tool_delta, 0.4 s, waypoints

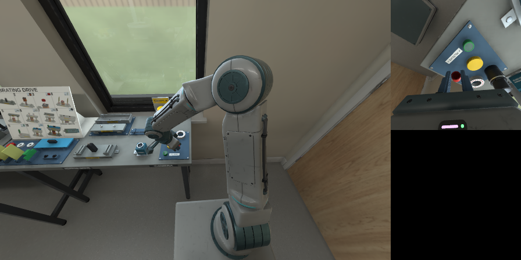R -103 563 412, 23 93 29, -75 -2 66, 22. Base. Camera 1419, 0 73 69, 100 0 0

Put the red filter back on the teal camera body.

R521523481507540534478 B500500500
